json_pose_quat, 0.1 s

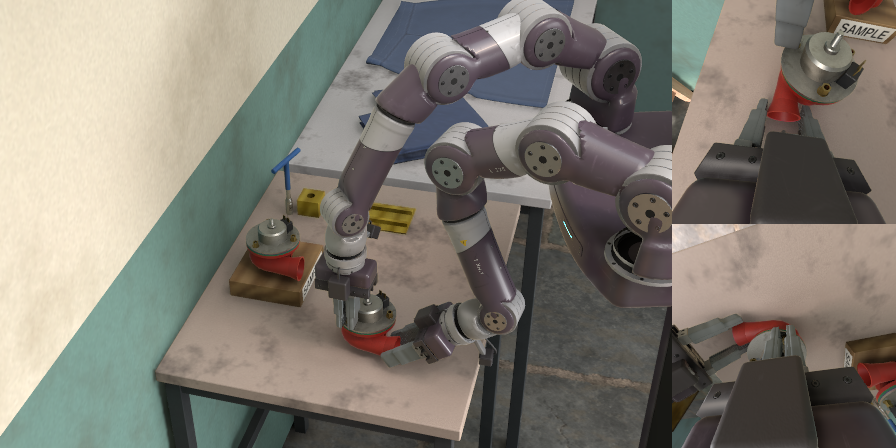R 489 -18 79, 0 1 -100, 93 -36 0, 9. L 407 3 27, 74 -29 -61, -37 -93 -1, 46. Base. Camera 506 1338 1269, 0 -81 -59, -100 2 -3
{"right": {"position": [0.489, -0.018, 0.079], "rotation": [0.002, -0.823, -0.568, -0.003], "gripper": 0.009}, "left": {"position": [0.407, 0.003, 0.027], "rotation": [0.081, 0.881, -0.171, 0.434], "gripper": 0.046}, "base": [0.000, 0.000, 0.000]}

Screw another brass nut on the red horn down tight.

{"right": {"position": [0.494, -0.021, 0.078], "rotation": [0.001, -0.944, -0.331, -0.003], "gripper": 0.000}, "left": {"position": [0.407, 0.003, 0.026], "rotation": [0.083, 0.881, -0.170, 0.435], "gripper": 0.038}}
